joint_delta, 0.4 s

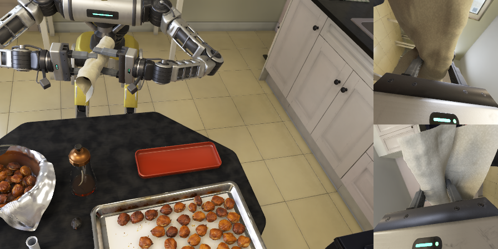R joints 60 42 -49 107 -45 43 -144, 432 -2 250, 0 100 1, 0 1 -100, 48. L joints 69 43 -60 100 -26 54 -159, 409 8 251, -22 -98 0, -1 0 100, 61. Torso joints 318. Camera 1271 108 893, -67 18 -72, 10 98 16

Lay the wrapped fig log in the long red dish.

R500500501500501499500497 L500500500500500500500494
